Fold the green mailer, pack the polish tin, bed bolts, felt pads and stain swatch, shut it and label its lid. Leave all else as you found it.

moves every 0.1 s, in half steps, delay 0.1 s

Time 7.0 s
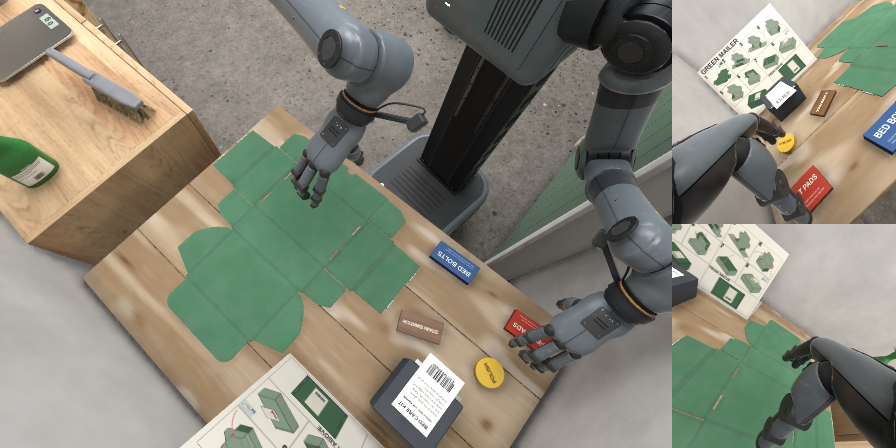C570 R495642322499600499424499436096t517487622i529606624m506607625r482607621e466595414 L588663258500600500577500564096t517513622i529394624m506393625r482393621e636660342

hold
R500494500 L500494500
R500482500e500482500 L500482500e500482500
R500464500e500464500 L500464500e500464500
R500452502e500454500 L500452500e500456498
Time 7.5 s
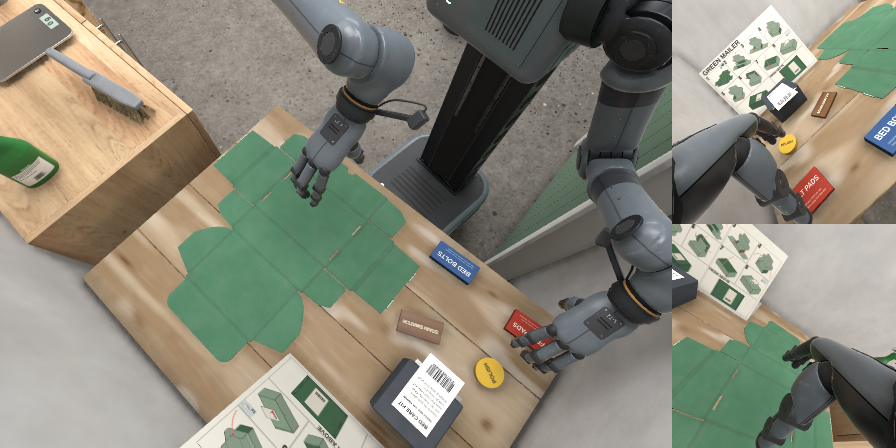C570 R495639322499600499424499436096t517487622i529606624m506607625r482607621e466593414 L588660258499600500577500564096t517513622i529394624m506393625r482393621e636659342

R500450502e500454500 L500450502e501458496
R500454500e500458500 L500454502e500460498
R500458500e500460500 L500458500e500460500
R500462500e500462500 L500462498e500460502
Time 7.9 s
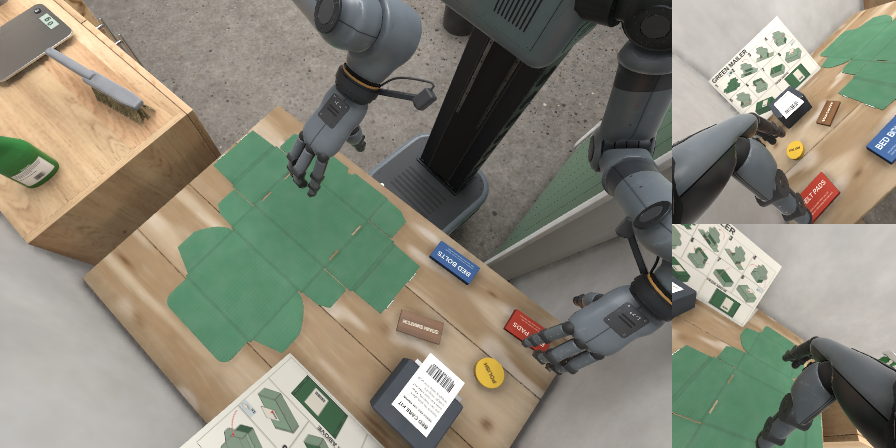C570 R495629322499600499424499436096t517487622i529606624m506607625r482607621e466584414 L588649258500600500577500564096t517513622i529394624m506393625r482393621e636649341

R500472500e500464500 L500472500e501460508
hold
hold
hold
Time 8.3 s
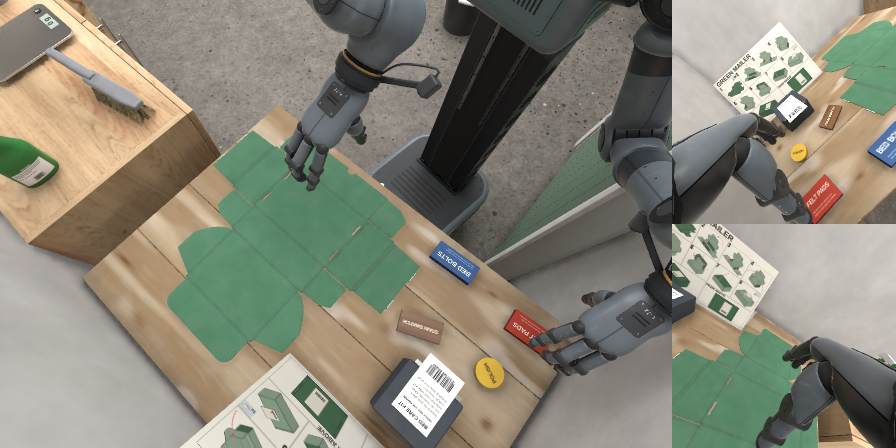C570 R495624322499600499424499436096t517487622i529606623m506607625r482607621e466577414 L588645258500600500577500564096t517513622i529394623m506393625r482393621e636642342

hold
hold
B500500498
B503500489
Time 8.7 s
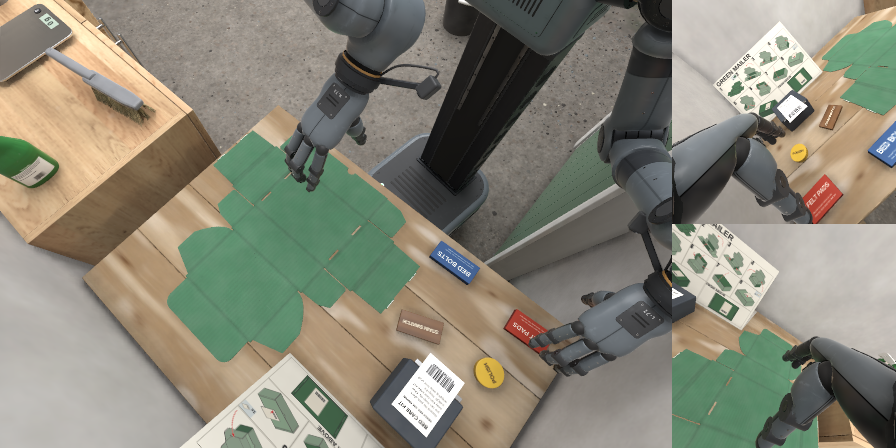C570 R495624322499600499424499436096t517487622i529606623m506607625r482607621e466577414 L588645258500600500577500564096t517513622i529394623m506393625r482393621e636642342

B507500473
R496500499 L496500499 B512500456
R492502501 L492500499 B515499442
B518499434
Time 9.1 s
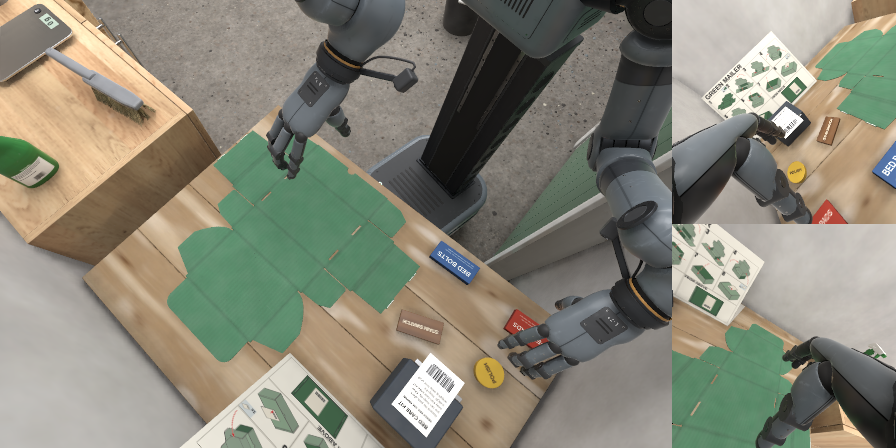C570 R485624328499600499418499443096t517487622i529606623m506607625r482607621e464577421 L571645256499600500582501557096t517513622i529394623m506393625r482393621e629642337

R497500504 L496498501 B518499433
L500498502 B517499436
B515499445
B512499458
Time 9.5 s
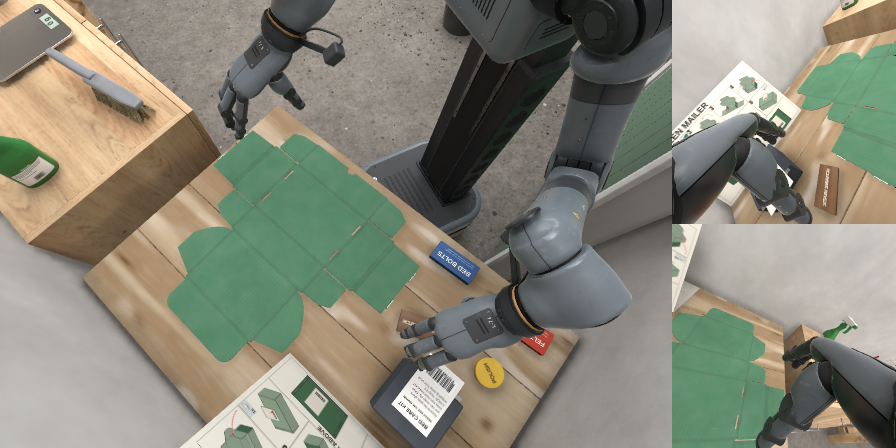C570 R464624346499600500408499460096t517487622i529606623m506607625r482607621e463577441 L534645258500600500592500539096t517513622i529394623m506393625r482393621e607642326

L504500501 B507500475
L506500499
R507498497
hold
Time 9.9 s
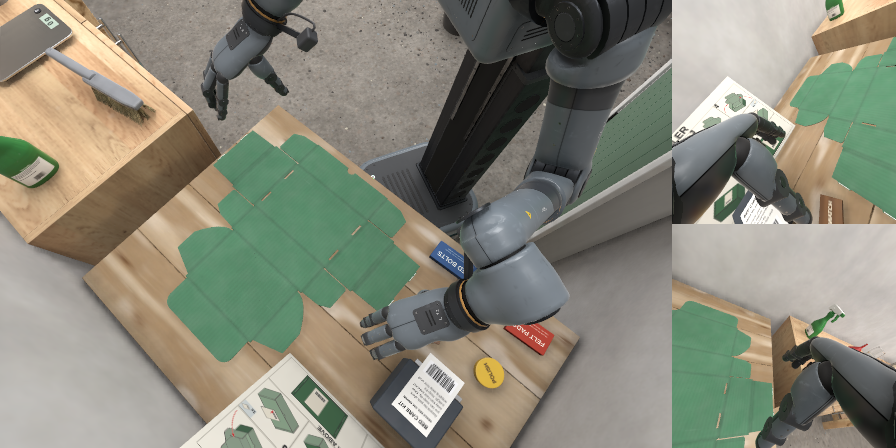C570 R458624353499600499406499466096t517487622i529606623m506607625r482607621e463577450 L523645261500600500594500533096t517513622i529394623m506393625r482393621e597642322

hold
L498500500
hold
hold
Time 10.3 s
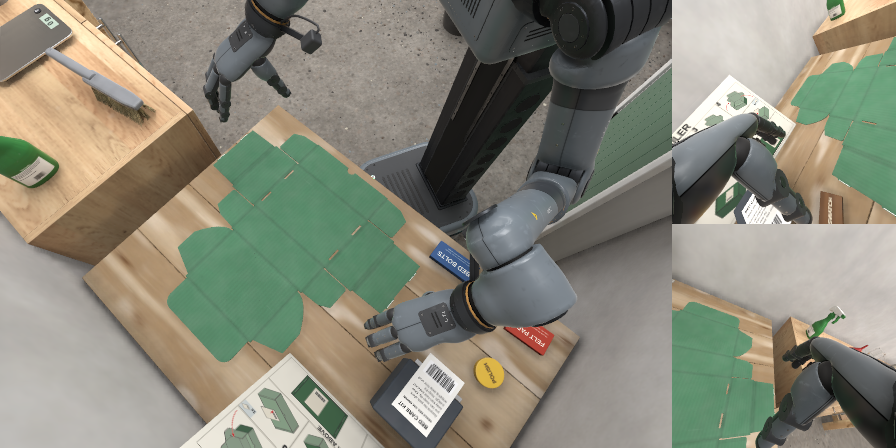C570 R459624352499600500406499466096t517487622i529606623m506607625r482607621e463577449 L524645260500600500594500533096t517513622i529394623m506393625r482393621e598642323

hold
hold
R502502498498500498500
R507508497495500493500
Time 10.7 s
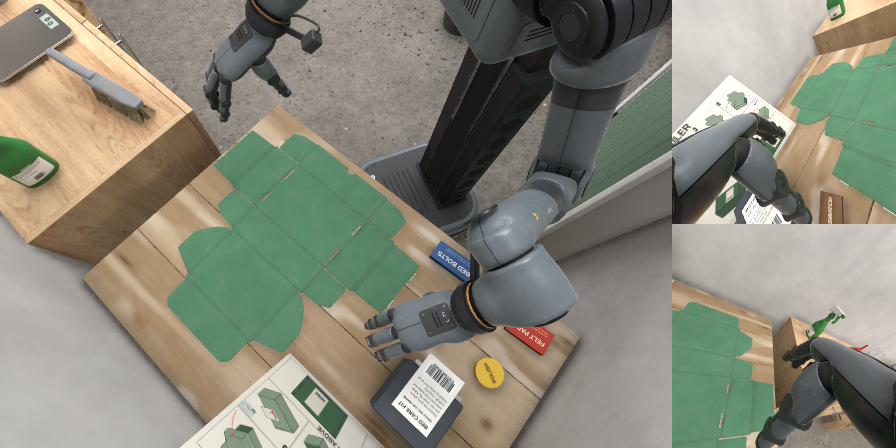C570 R459624352499600499406499466096t517487622i529606623m506607625r482607621e463577449 L524645260499600500594500533096t517513622i529394623m506393625r482393621e598642323

R515514494492502489500
R525518492486504482500
R534520489481504475500e504522515
R540524486478506469500e505528519
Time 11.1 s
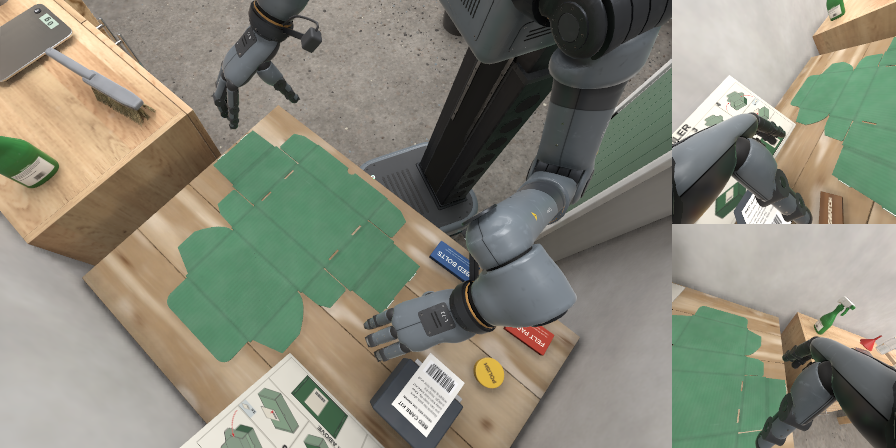C570 R464627350510599491406507467096t517487622i529606623m506607625r482607621e464580450 L524645260500600500594500533096t517513622i529394623m506393625r482393621e598642323

R545524482473508464500e509538521
R551522479470512457500e510544526
R557516480467516449500e514548530
R560508478464520442500e519554535
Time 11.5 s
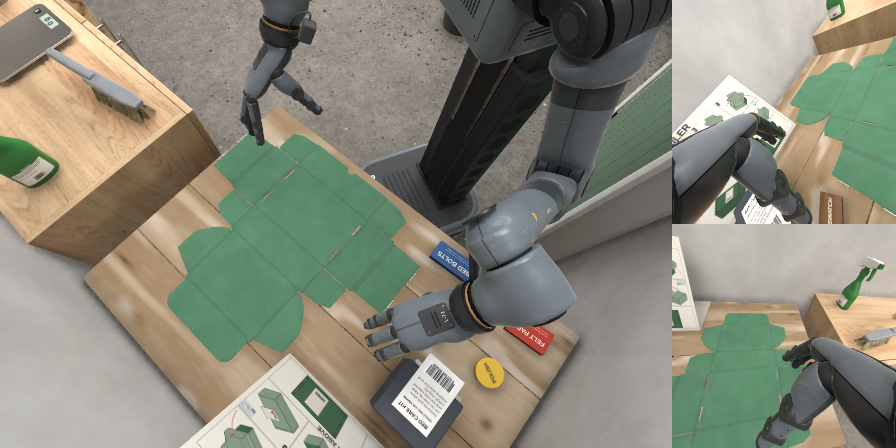C570 R475632345537588470409528471096t517487622i529606623m506607625r482607621e465588455 L524645260500600500594500533096t517513622i529394623m506393625r482393621e598642323

R558496478460526438500e523552538
R551486479458532429500e528554542 L502500500
R539474481458536425500e536562546
R524464487457542419500e544562549
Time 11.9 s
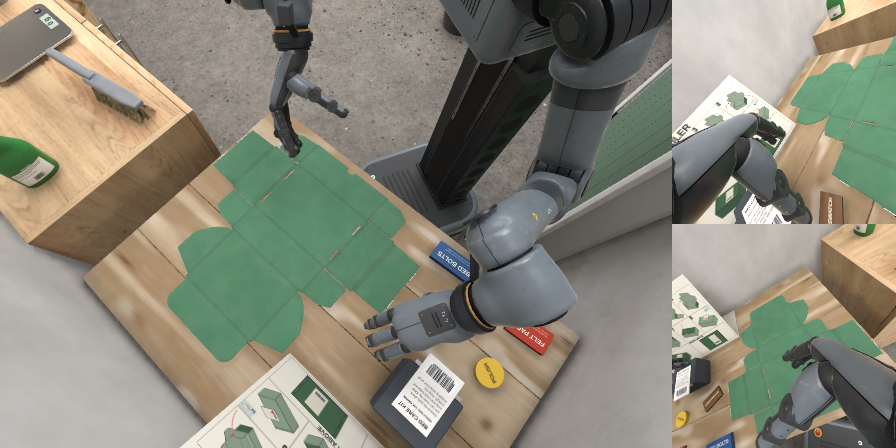C570 R489628339562543435429565475096t517487622i529606623m506607625r482607621e472602465 L524645260500600500594500533096t517513622i529394623m506393625r482393621e598642323

R505456495456550411500e551560554 L498500500
R481454503457554407500e557558555
R455456518457558403500e565556556
R431458533456564397500e571552557
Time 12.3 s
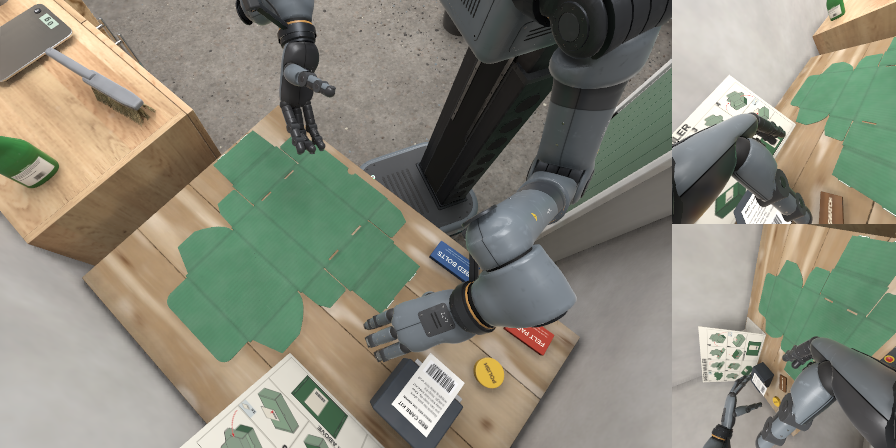C570 R485616338538480410474591468096t517487622i529606623m506607625r482607621e484614476 L524645260500600500594500533096t517513622i529394623m506393625r482393621e598642323

R413450546450566386500e573548553
R408428551442560381500e566542536
R419408547439548386500e549536513
R430402538439534392500
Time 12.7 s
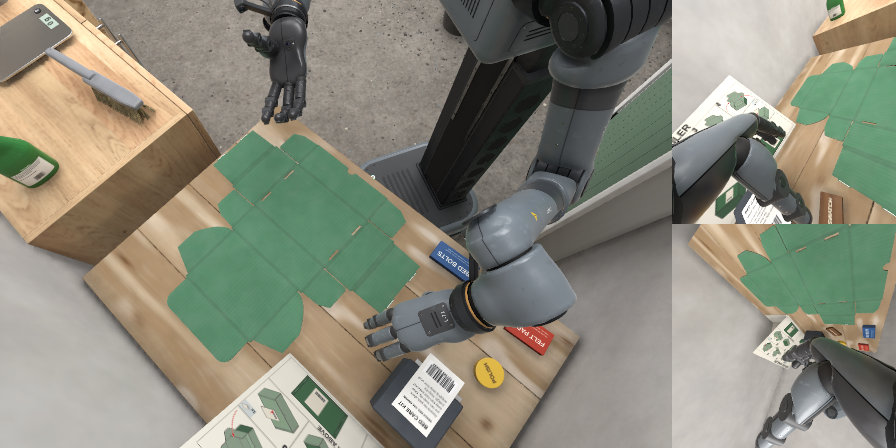C570 R464600349464444426527570434096t517487622i529606623m506607625r482607621e496622484 L524645260499600500594500533096t517513622i529394623m506393625r482393621e598642322

R439410534440524396500e525532483 L502500500
R445430534444518397500e519528479 L502500500
R450456535450514396500e519528479
R459484534456510399500e521530479
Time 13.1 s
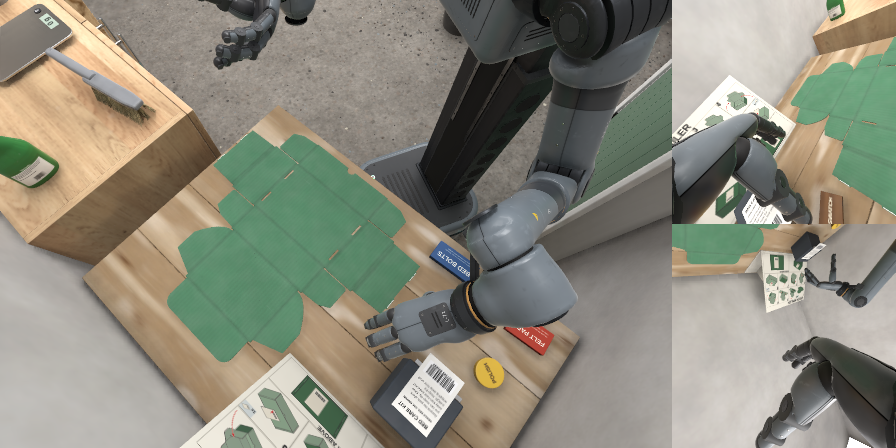C570 R451586357421462452547513412096t517487622i529606623m506607625r482607621e499626482 L524645260500600500594500533096t517513622i529394623m506393625r482393621e598642323

R463510531464510402500e525530477 L498500500
R463536531471510405500e531530480 L498500500
R465562535482512413500e539530483
R467584546493514422500e546532486
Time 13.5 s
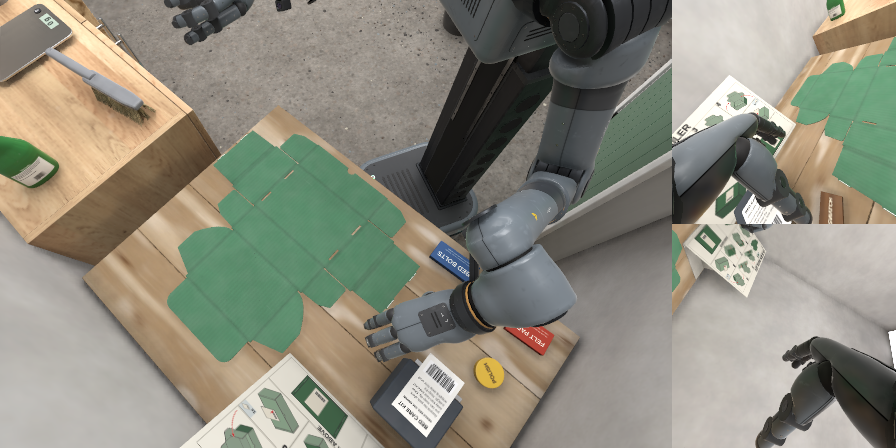C570 R441592364409516462529461413096t517487622i529606623m506607625r482607621e504632478 L524645260500600500594500533096t517513622i529394623m506393625r482393621e598642323

R472602555502512430500e554532490
R481616562509508435500e560530492
R495622564513504439500e564526493
R511620564512500445500e566522493
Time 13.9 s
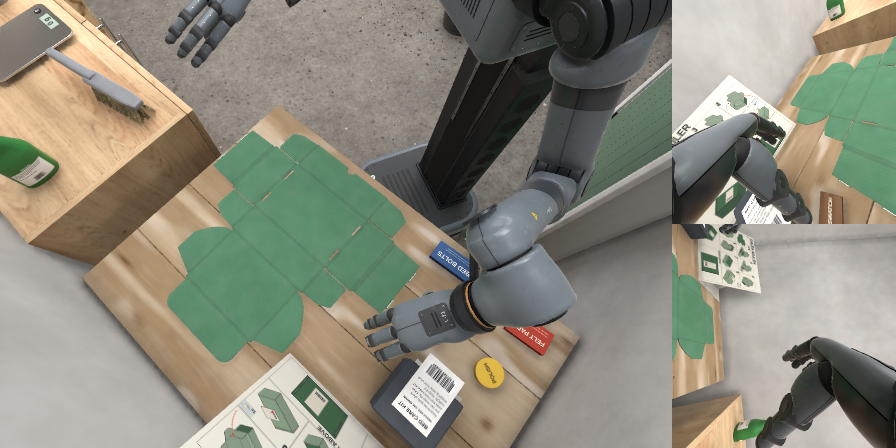C570 R437618377427561470500456410096t517487622i529606623m506607625r482607621e515639476 L524645260500600500594500533096t517513622i529394623m506393625r482393621e598642323

R525612564509496449500e565520495
R540600560507490452500e563516495
R549586553504486458500e559510494
R556572548499486462500e557506496
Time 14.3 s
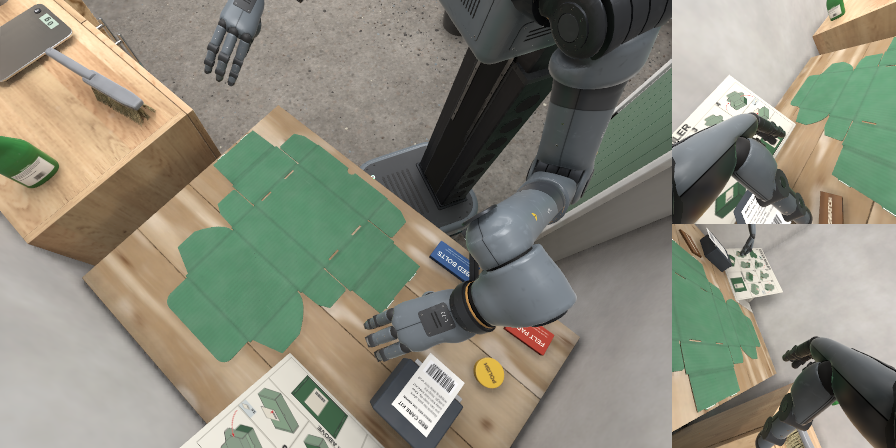C570 R444642391456585471490463408096t517487622i529606623m506607625r482607621e530643475 L524645260500600500594500533096t517513622i529394623m506393625r482393621e598642323

R557558542497486467500e553504495
R557546538494484473500e547504495
R553536536491484477500e543502496
R550526531491486480500e537500495
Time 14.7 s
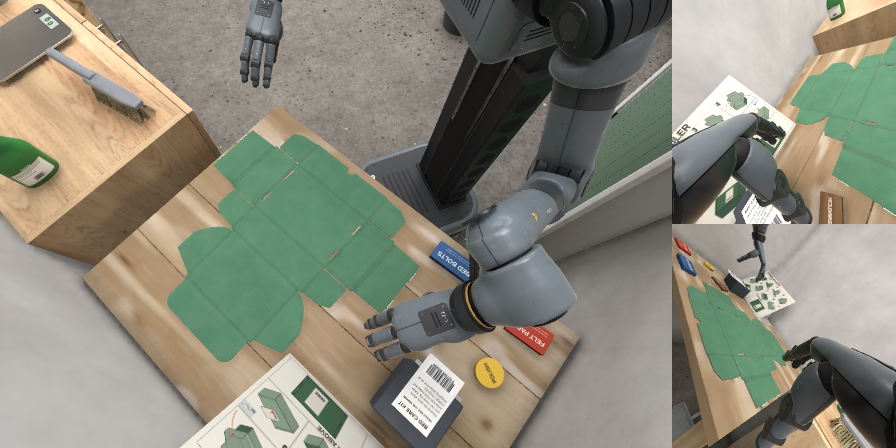C570 R458654400480591464492462408096t517487622i529606623m506607625r482607621e542644474 L524645260500600500594500533096t517513622i529394623m506393625r482393621e598642323

R545518525490488482500e533498497
R538512520492490487500e527496496
R532510519493492491500e523496497
R524506514493494493500e518498499
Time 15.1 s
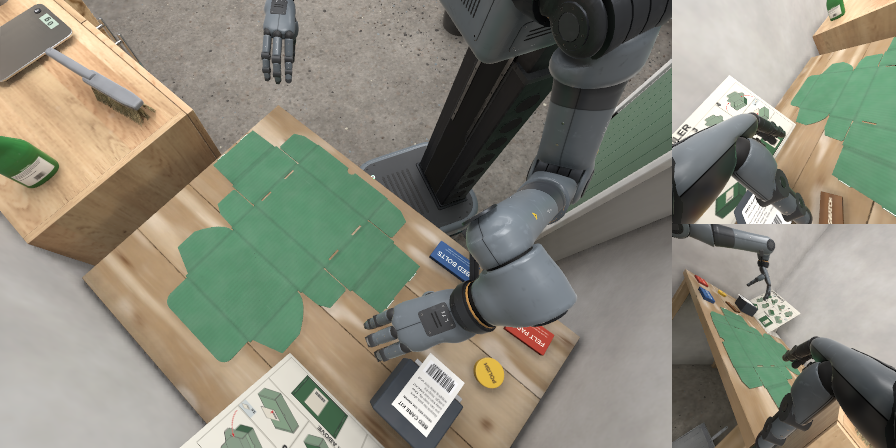C570 R468658405494590456495456410096t517487622i529606623m506607625r482607621e550643473 L524645260500600500594500533096t517513622i529394623m506393625r482393621e598642323

R519504511495494495500e512500498
R511500508496496497500
hold
R500500500500500498500
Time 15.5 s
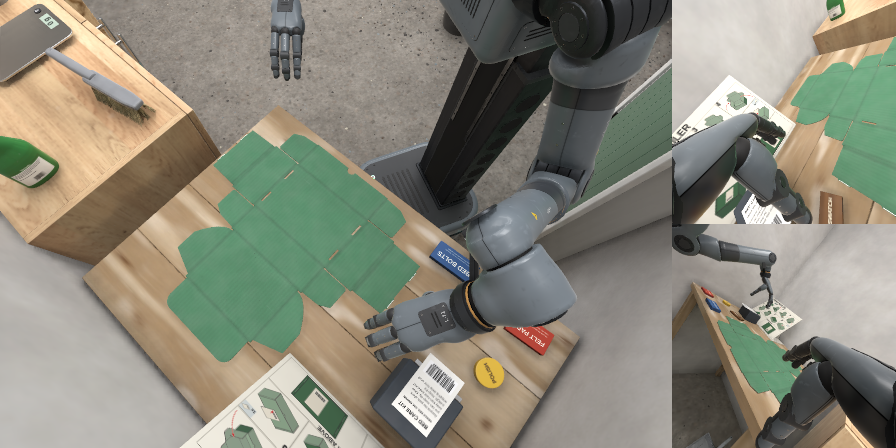C570 R471659407498588453497453412096t517487622i529606623m506607625r482607621e554643473 L524645260500600500594500533096t517513622i529394623m506393625r482393621e598642323

hold
hold
L468506528500518500500
L436512555498534498500
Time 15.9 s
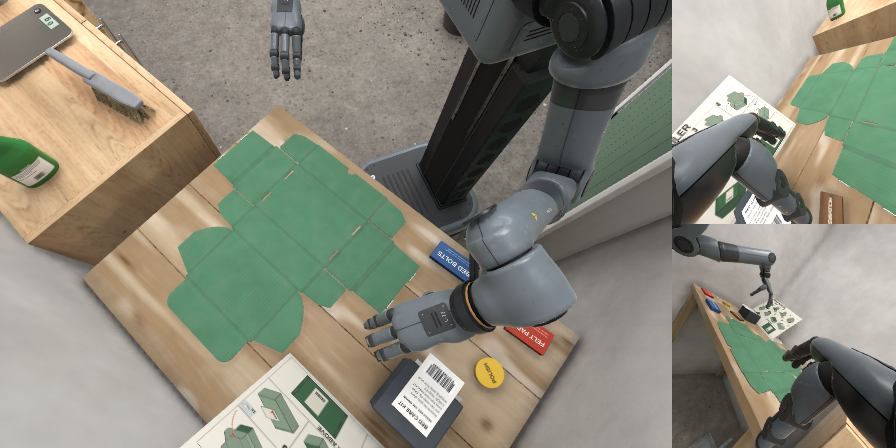C570 R471659407498588453497453412096t517487622i529606623m506607625r482607621e553643473 L523645261500600500595500532096t517513622i529394623m506393625r482393621e598642323

L422514568499540496500
L422516568500542498500
L422516568500542498500
L424514566498540498500
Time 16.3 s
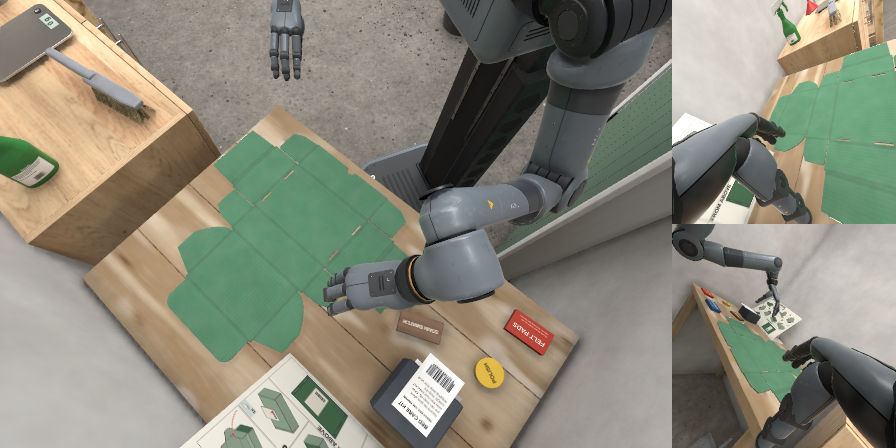C570 R471659407498588453496453412096t517487622i529606623m506607625r482607621e553643473 L506648275502600499600498502096t517513622i529394623m506393625r482393621e594642319

L424514566498540498500e454500481
L424514566500542498500e448500482
R500500500 L422514568500542498500
L422514568500540500500
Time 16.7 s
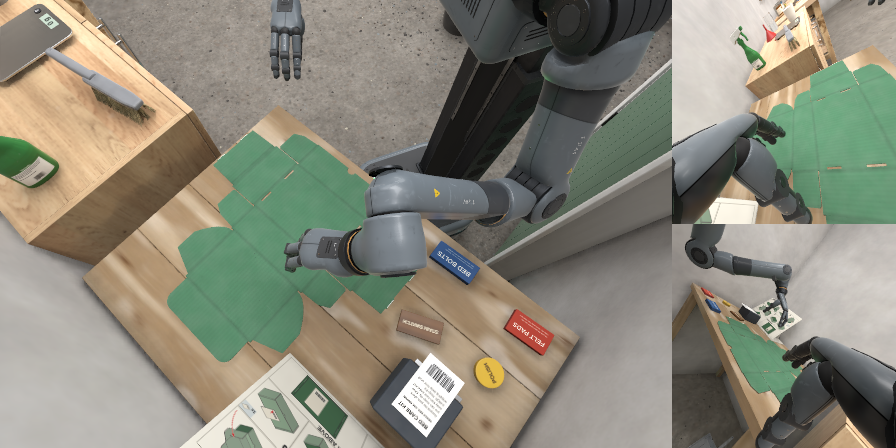C570 R471659407498588453497453412096t517487622i529606623m506607625r482607621e553643473 L490651290504600497596496471096t517513622i529394623m506393625r482393621e584642315

L424514566500540500500
L424514566500542498500
L424514566498540498500
L424514566500540500500e423486499
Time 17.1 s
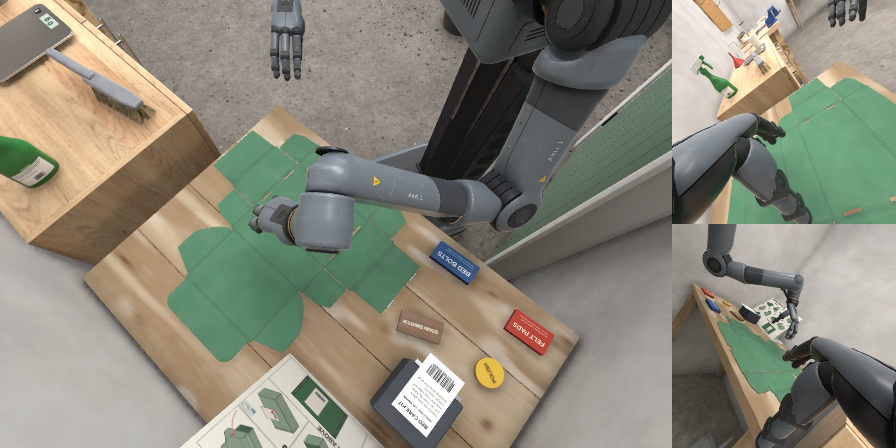C570 R471659407498588453497453412096t517487622i529606623m506607625r482607621e554643473 L473655304504600495582494443096t517513622i529394623m506393625r482393621e570640310

L424514568500540500500
L424514568500540498500
L424514568498542498500
L426514564500540500500
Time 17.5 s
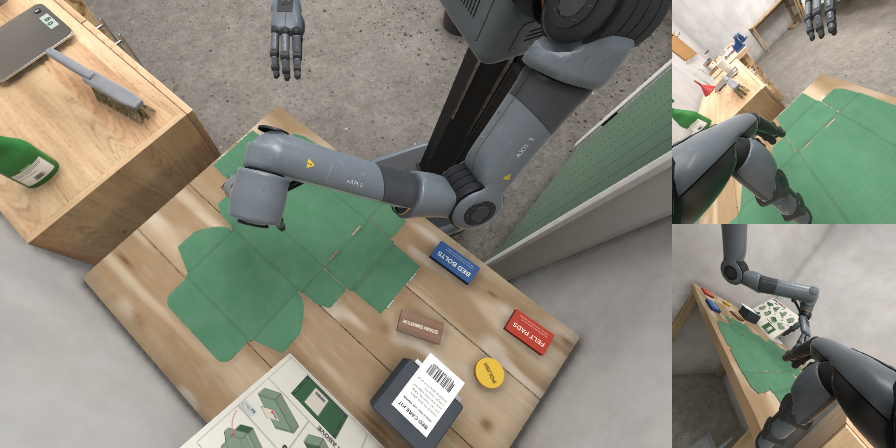C570 R471659407498588453497453412096t517487622i529606623m506607625r482607621e554643473 L457658319505600493561492421096t517513622i529394623m506393625r482393621e553635310

L440510554500532500500
L458506536500522500500
L479504519
L495502503500502502500
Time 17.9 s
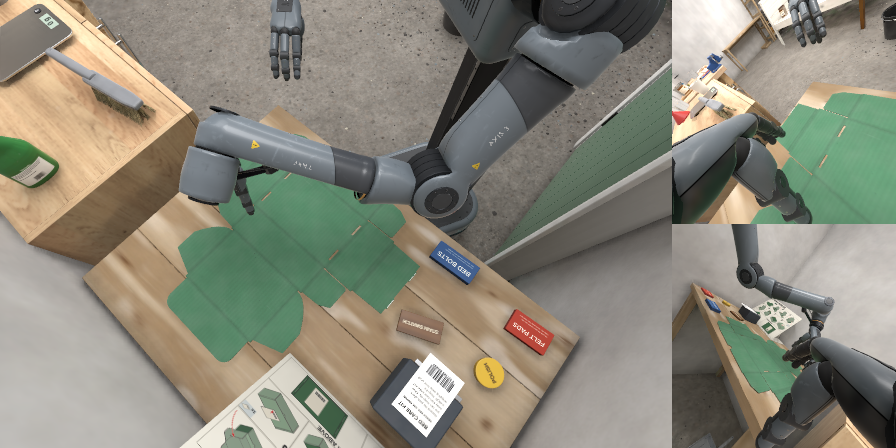C570 R471659407498588453496453412096t517487622i529606623m506607625r482607621e554643473 L445660329504600492542491410096t517513622i529394623m506393625r482393621e537628312

hold
hold
L500500502 B500500501
B500500506
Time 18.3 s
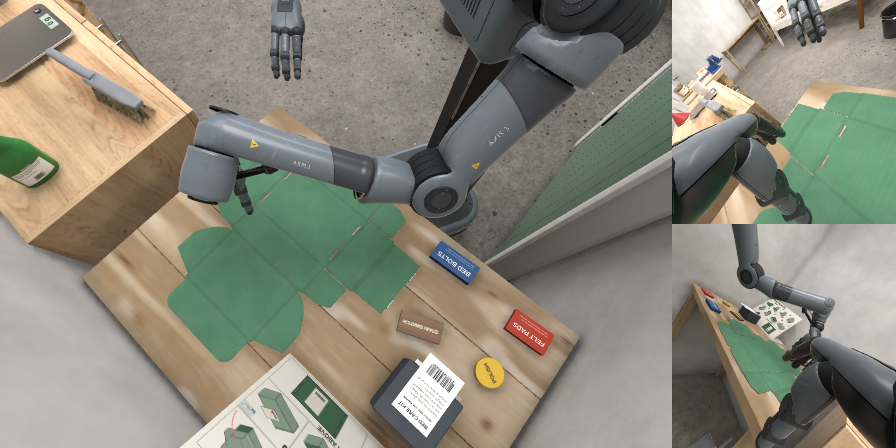C570 R471659407498588453497453412096t517487622i529606623m506607625r482607621e553643473 L445660329503600492542491410096t517513622i529394623m506393625r482393621e537628313

B500500515
B500500526
L501498496 B500500537
R501500496 B500500546
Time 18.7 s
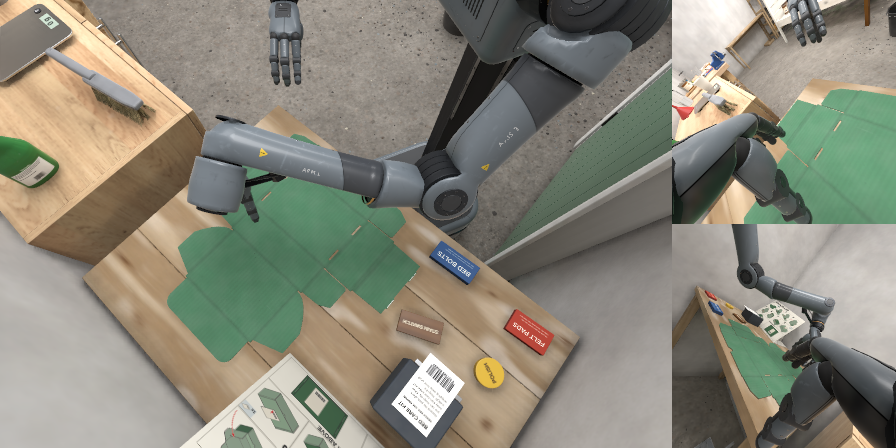C570 R471659401501588453501453412096t517487622i529606623m506607625r482607621e551643472 L449660323504600492547491412096t517513622i529394623m506393625r482393621e540628311

L503500496 B500500554
B500500561
B500500568
B500500573
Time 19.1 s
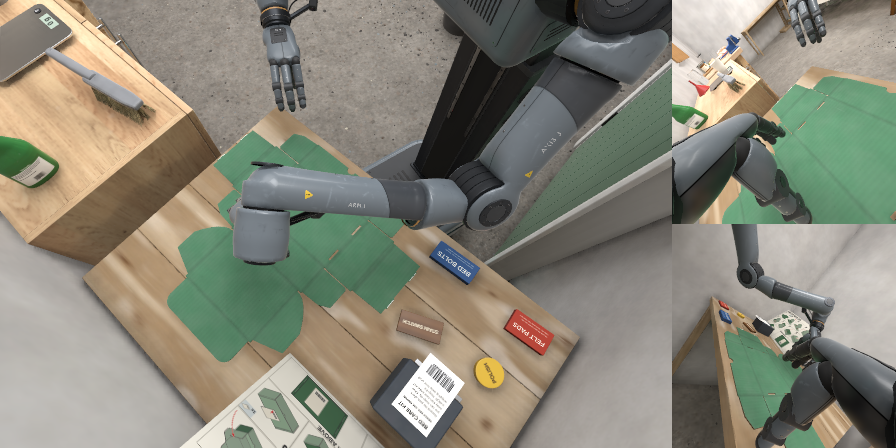C570 R473659381510588454518453414096t517487622i529606623m506607625r482607621e537643465 L467660299505600493563491423096t517513622i529394623m506393625r482393621e560628306

B500500577
B500500580
B500500581
B499500581
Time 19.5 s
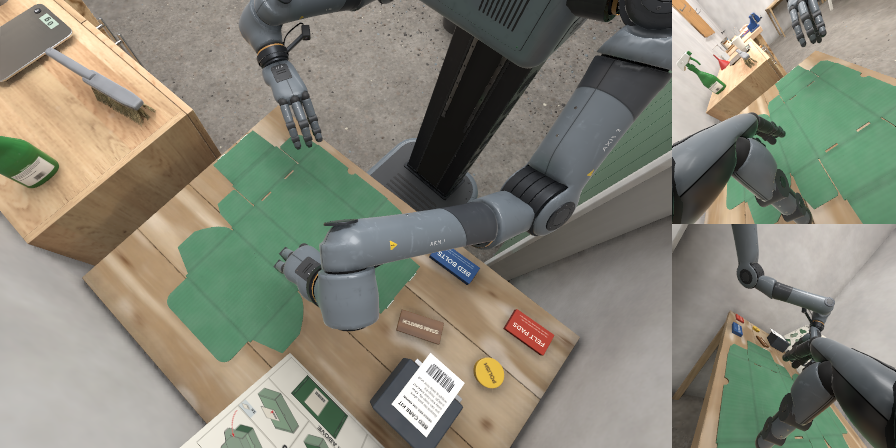C570 R480659360519588457536453419096t517487622i529606623m506607625r482607621e526643458 L490660279507600494578491437096t517513622i529394623m506393625r482393621e577628305

B499500579
B500500577
B500500570
B500500565
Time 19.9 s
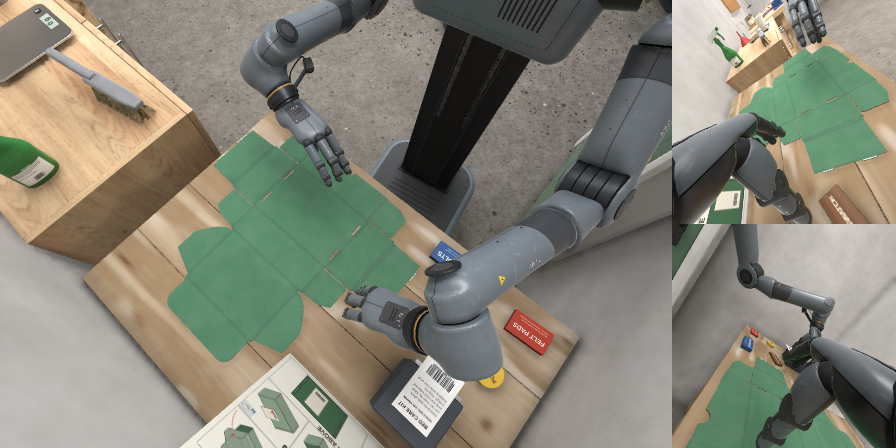C570 R493659339528588463553453430096t517487622i529606623m506607625r482607621e515643445 L522660263508600496590491457096t517513622i529394623m506393625r482393621e600628308

B500500558
B500500551
B500500541
B500500530
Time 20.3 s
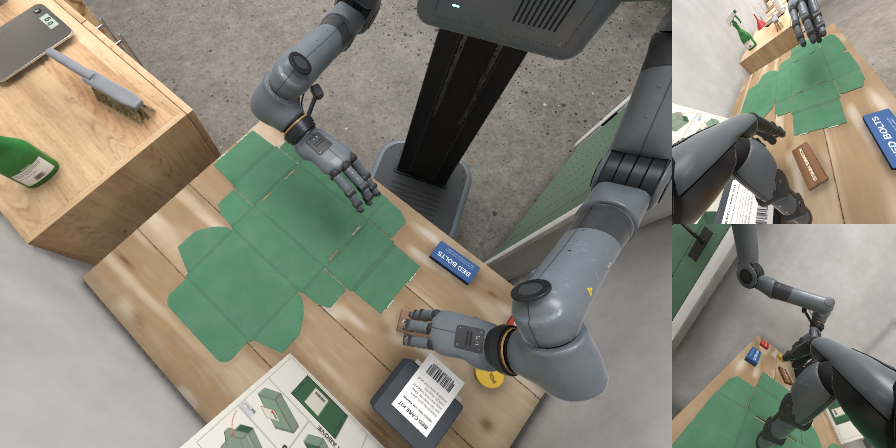C570 R505659325535588469565453440096t517487622i529606623m506607625r482607621e507643431 L548660255508600497596491474096t517513622i529394623m506393625r482393621e619628315

R498500502 B500500521
L496500501 B499500511
B494500503
R500500502 B481500499
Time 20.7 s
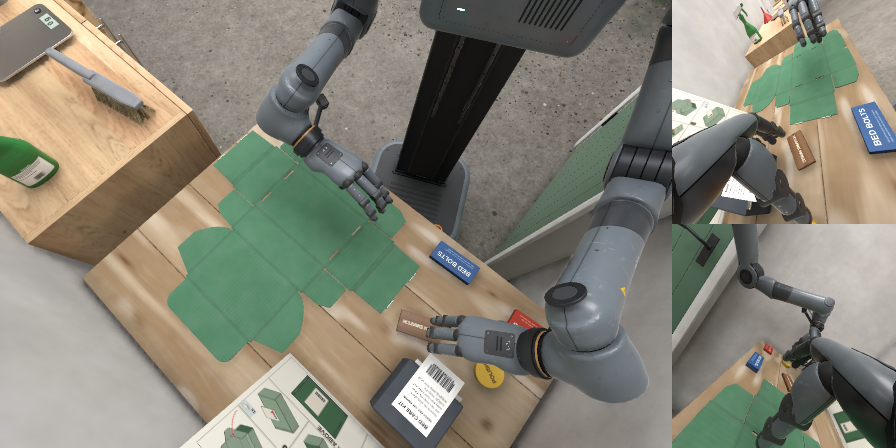C570 R509659323536588470568453443096t517487622i529606623m506607625r482607621e506643428 L554660255508600498597491478096t517513622i529394623m506393625r482393621e623628317

B467500499
B459500501
B460500502
B471500502
